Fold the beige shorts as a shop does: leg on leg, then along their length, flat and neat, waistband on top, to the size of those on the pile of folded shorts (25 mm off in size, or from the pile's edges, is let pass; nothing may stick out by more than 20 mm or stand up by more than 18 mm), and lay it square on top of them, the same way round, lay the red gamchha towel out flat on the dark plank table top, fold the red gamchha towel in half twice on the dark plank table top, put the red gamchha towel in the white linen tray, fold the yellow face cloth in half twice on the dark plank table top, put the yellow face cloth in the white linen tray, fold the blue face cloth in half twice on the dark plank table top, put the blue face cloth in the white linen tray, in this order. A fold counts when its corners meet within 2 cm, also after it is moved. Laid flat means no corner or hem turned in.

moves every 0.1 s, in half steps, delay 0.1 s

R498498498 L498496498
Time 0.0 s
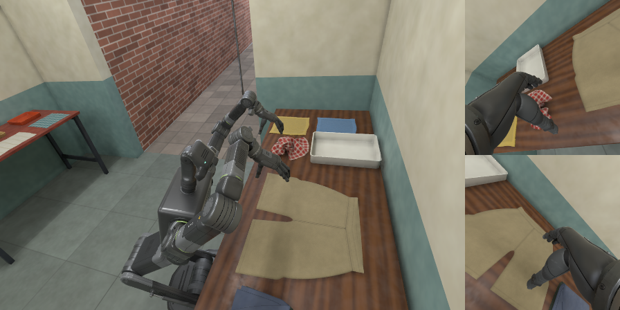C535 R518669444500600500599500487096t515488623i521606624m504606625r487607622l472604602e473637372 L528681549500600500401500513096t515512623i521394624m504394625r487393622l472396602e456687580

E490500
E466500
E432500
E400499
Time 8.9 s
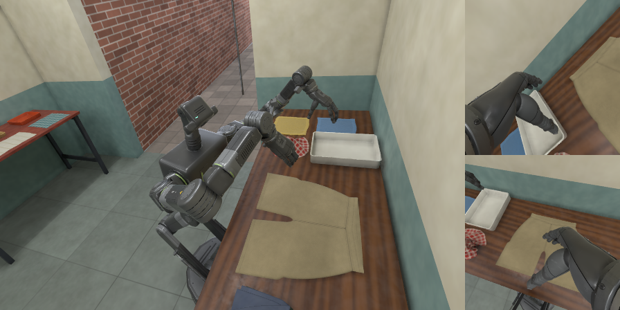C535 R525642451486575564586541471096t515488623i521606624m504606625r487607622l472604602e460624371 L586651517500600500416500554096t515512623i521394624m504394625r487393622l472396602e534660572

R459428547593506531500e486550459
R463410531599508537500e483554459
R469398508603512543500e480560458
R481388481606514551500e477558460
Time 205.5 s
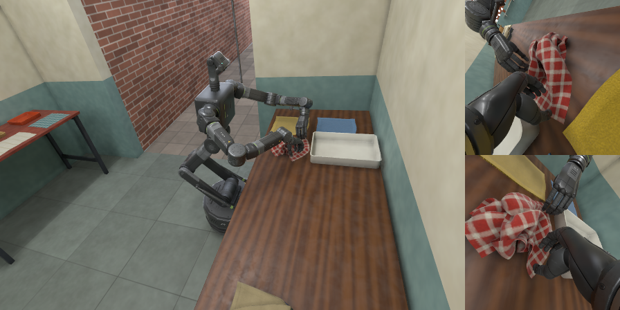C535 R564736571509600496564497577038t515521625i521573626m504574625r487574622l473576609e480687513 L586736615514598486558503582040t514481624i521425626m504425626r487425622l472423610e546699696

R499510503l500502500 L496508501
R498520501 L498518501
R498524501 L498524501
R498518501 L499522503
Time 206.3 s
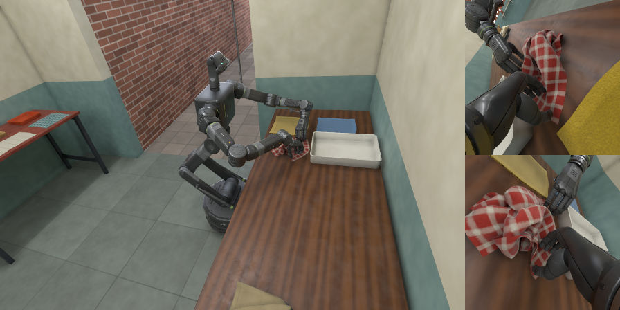C535 R564741571509600496564497577044t515517625i521576626m504576625r487577622l473578609e480690514 L586741615513598486559503581043t515483624i521424626m504424626r487423622l472422610e545700695

hold
L498498501
R498500501 L498502501
R498504501 L500506500
R500508500 L500508500
R500510500 L500508500
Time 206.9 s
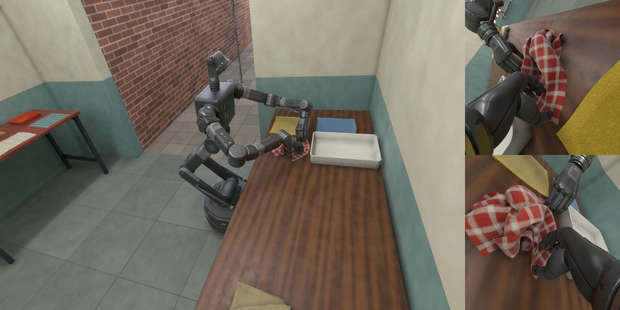C535 R564741571509600496564497577044t515517625i521576626m504576625r487577622l473578609e480690514 L586741615513598486559503581043t515483624i521424626m504424626r487423622l472422610e545701695

L500510500
hold
Rt501501500 Lt500500501
hold
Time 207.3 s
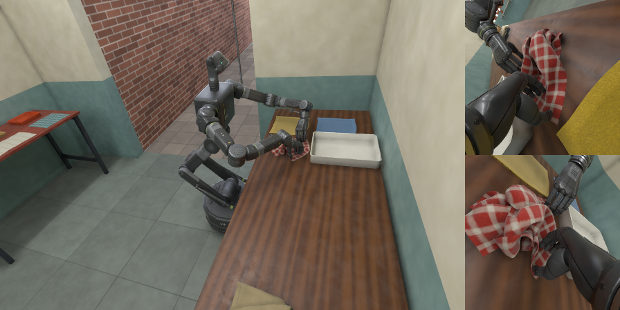C535 R564741571509600496564498577044t515517625i521576626m504576625r487577622l473578609e480690514 L586741615514598487559503581044t515483624i521424626m504424626r487423622l472422610e545701694

L500508500
hold
Rt500501500 Lt499499500
R498508501
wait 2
Ri500498500r500497500l500498500 Lt500498500i500501500m500501500r500503500l500502500
R497508499501500502500t501506499i500496499m500498499r500493500l500493500 L501508502500500500500i500502500r500501500l500501500
R497508499499500503500t501511498i500493498m500497499 Lt500499500i500501500r500502500l500502500
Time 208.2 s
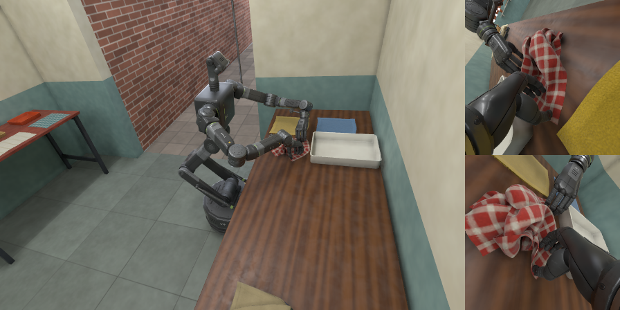C535 R564741571509600496564498577044t515517624i521575626m504576625r487576622l473578609e480690514 L586741615514598487559502581043t515482625i521424626m504424626r487424622l472422610e545701694

Rt501517497i499491498m500495499 L501508504502500499500t501492499i500505499m500502499r500505500l500505500
R498506501498500501500t502521495i499490498m500494499r500498500 Lt501484497i500509499m500504499
R496506499t502518495i500490498m500494499r500497500l500497500 L502508506t502475493i499514497m500507498r500504500l500504500
R495506497t501509498i500493499m500495499r500496500l500496500 L502508506t503475492i499516497m500508498r500503500l500503500
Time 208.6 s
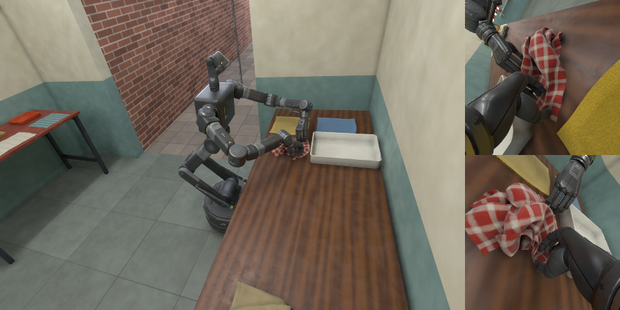C535 R564742571507600495564499577020t516533621i520566624m504571624r487570622l473572609e480690514 L586742615515598487559502581033t515475624i521426625m504427625r487429622l472427610e545701694

R494504496t500499501i500498500m500497500r500495500l500495500 L503506508t502486496m500507499r500504500l501504500
R492506496t499494503i500501502m500499501 L502504506t500498501i500505500r500505500l501505500
Rt499492503i500503502r501500500l500499500 L502506506t499505503i501501501m500502501r500506500l500506500
R495508497t499490503i500506502m500501501r500503500l500503500 L502508506t499507503
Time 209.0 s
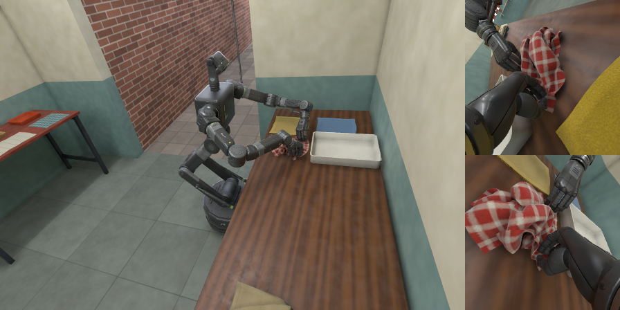C535 R564742570508600495564499577009t516539620i521560623m504566624r487564622l473566610e480690514 L587742615515598487559502581002t517454618i520439623m504436623r487434622l473432610e545701694

R495510497t499489503i501507502m500502501r500504500l500504500 Lt499509503i500498501m500499501r500501500l500501500
R494510496i501506502m500500501r500502500l500502500 L503510508t499511503i500496501m500498501r500497500l500497500
Rt499492502i501506502 L503510508t499512503i500495502m500498501r500495500l500496500
R493510498t500492502i500506502 L503510508i501495502
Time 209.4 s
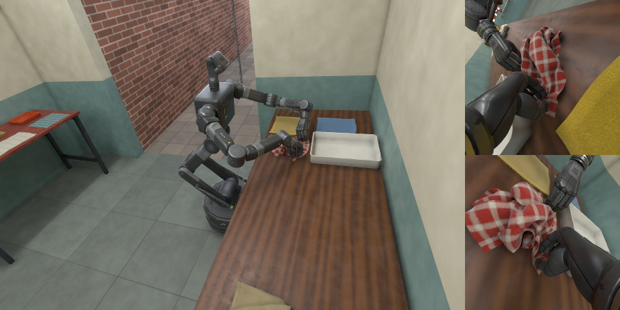C535 R564742570508600495564499577018t515532623i521563624m504568625r487568622l473570609e479690514 L587742616515598487559502581013t516465622i520438624m504435625r487436622l472434610e545700694

Rt500492502i500506502 L502510506t500506502i501495502
R495512497t500492502i500506502 Lt500505501m500499500
Ri501506501 Li501495501
Ri501506501 Li501495501
Rt501494501i501506501
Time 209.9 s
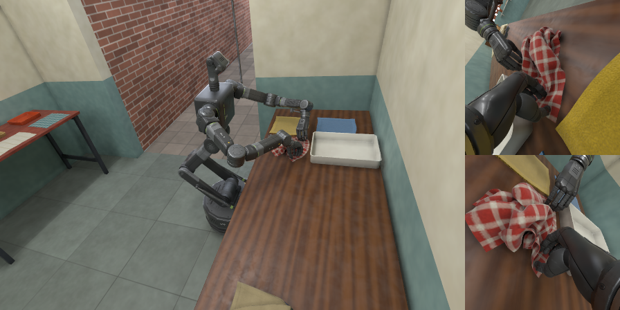C535 R563741569508600495564499577024t514527624i521566625m504567625r487568622l473569610e479690513 L588742616515598487558502581023t515472624i521435625m504433625r487433622l472432610e545700695

Lt501503501i501495502
Rt501498501i500502501m500499500r500497500l500497500 Lt501501500i500498501m500501500r500501500l500501500
R495512497t501499501i500501501r500498500l500499500 L499512504t501495499i500501500r500506500l500505500
Rt501504499i500498499m500498499r500495500l500496500 Lt501487497i500504499m500503499
R494512496t502511497i500493498m500496499r500494500l500494500 L502510506t502480494i500508497m500505498
Rt502517495i500490497m500495498 L503510508t502477492i500512497m500506498
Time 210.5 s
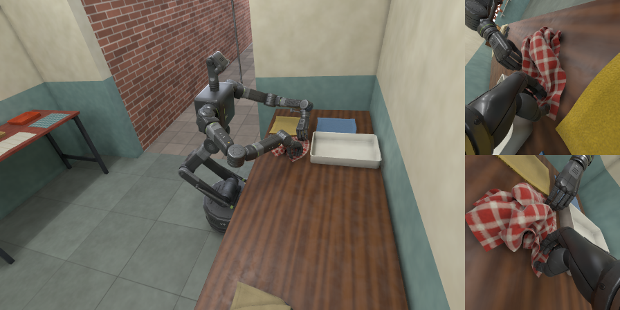C535 R563742569508600495564499577022t514528624i521566625m504565625r487564622l473566610e479690513 L588742616515598487559502581014t516465622i521436625m504435624r487438622l472436610e545700695

R495510497t503521493i499488497m500494498 L503510508t502483493i500511497m500506499r500501500l500501500
R495508497t502520491i499488496m500495498 L503508508500500500500t502487494i500510497m500505499r500502500l500502500
R492506496t502514494m500496499r500498500l500498500 L503510508t501488495i499510497r500503500l500503500
R494508496t502513495i500491498m500497500 L503510508t501489495r500503500l500503500
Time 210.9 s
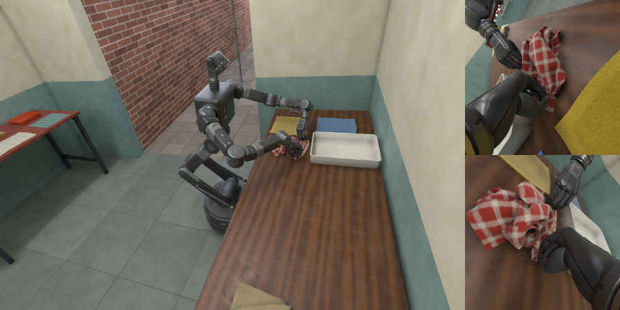C535 R563742569508600495564499577000t516544620i520558623m504558623r488560622l473562610e479690513 L588742617514598486559503581000t517455620i521440623m504441623r487440622l472438610e545700695

R494510496t502512495r500498500l500498500 L503510508t501490496r500503500
R494510496m500498500r500498500l500498500 L503510508t501489495i500511497m500504499
R494512496t501511496m500498500r500497500l500497500 L504512507t502487495i500512497l501501500
R494512496t501510496 L505512509t502484492i500515495m500505498
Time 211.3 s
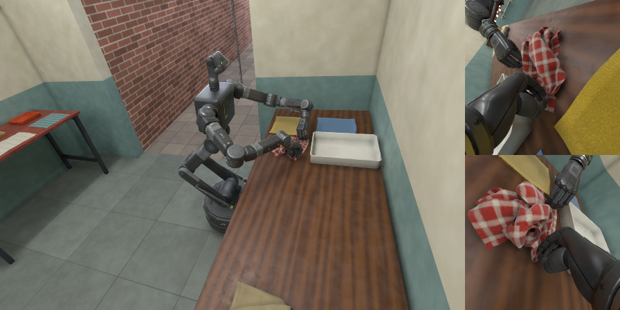C535 R563742568508600495564499577000t516544620i521558624m504556623r488557622l473559610e478690513 L588742617514598486559503581000t516455620i520440624m504441624r487443622l472440610e545700695

R492512496i499490497m500498499r500498500 Lt502482491i500516495m500506498r500501500l500502500
R492512494t501512495i499488497m500497499l500499500 L503512509t502481490i500517494r500502500
Rt502514494i499487496m501496499 L503512509t503479489i499518494m501507498
R494512494t502518492i500485495m501495499r500499500l500499500 L504512511l500501500
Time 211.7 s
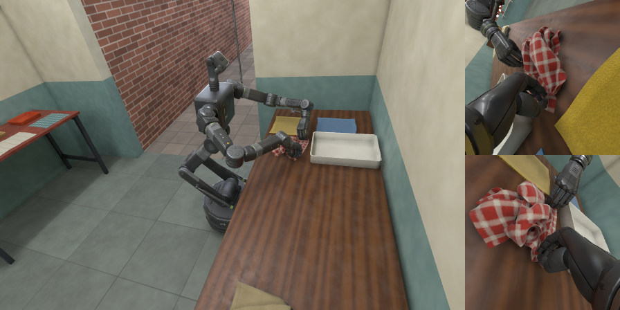C535 R562742568508600495564498577000t516545621i520558625m504556624r488555622l473557610e477690512 L589742617514598486559503581000t517455621i521440625m504442624r487444622l472442610e545700695

R494514494t503520490i500484494m501494498r500498500l500498500 Lt503478488i499518493m501508497r500501500
R494512494t503522489i499482493 L505512509t503477488i500519493r500502500l500502500
R492512494t503523488i498481493m500493497r500498499 L505512509
R492514494l500499500 L504512511m500509497
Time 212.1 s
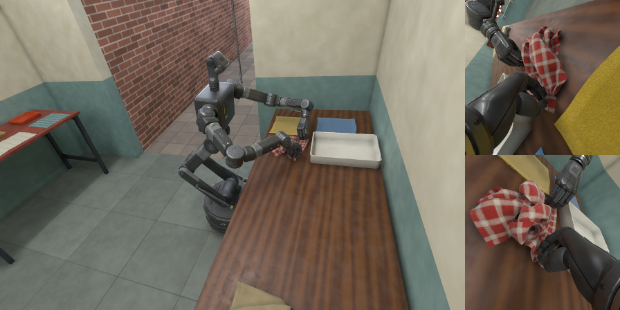C535 R562742568508600495564498577000t516546621i521558625m505556624r487554622l473555610e477690512 L589741617514598486559503581000t517455621i522440625m505442625r487445622l472444610e545700695

Rt504524487i499480492m500492496r500498499 Lt502477488i497520492m500509496
Rr500498500l500499500 Lm500510496r500503499l500501500
Rm500491496l500499500
Rr500498500l500499500
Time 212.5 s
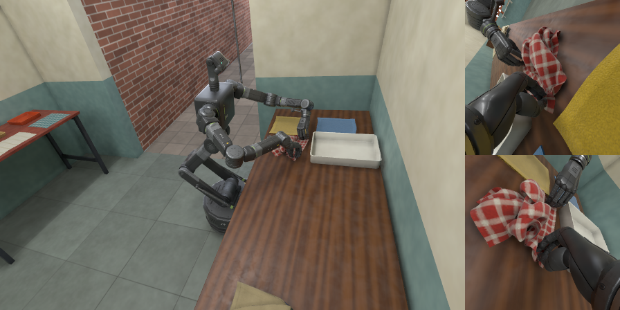C535 R562742568509600495564498577000t515548620i526555625m504556624r487552622l472554610e477690512 L589742618514598486559503581000t515454621i518440625m504441625r487446622l472445610e545700695

Ri493484493l500499500
Rt504522488
Ri495483493
Ri498481492
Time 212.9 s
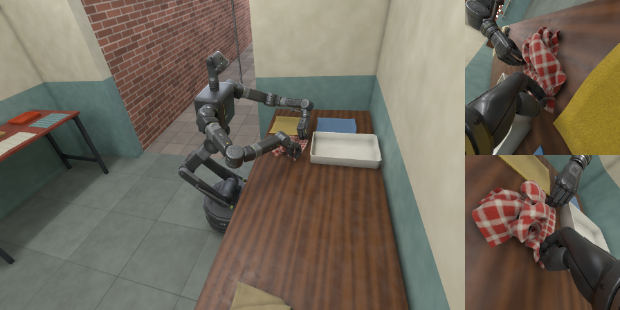C535 R561742568508600495564498577000t513549620i522556625m503555624r487551622l472553610e477690512 L589742618514598486559503581000t514454621i518440625m504441626r487447622l472445610e545700695

Rm502491496r500499500l500499500
R494506496t504522487m502490496 L502504506
R495496497i492485493r500499500 L501494504
R497480499 L499476503i502521492
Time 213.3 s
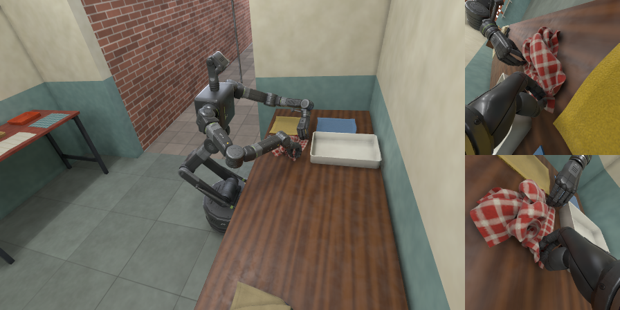C535 R562741568508600495564499577000t516549620i529553625m504556625r487550622l472552610e477690512 L589742618514598486559503581000t514454621i518440625m504441626r487447622l472445610e545700695

R500462500 L496458501
R499448503i494483492m500489495 L493446504t504477487
R496446501 L489448506m501511495
R494448502500498500500 L489448506502498499500
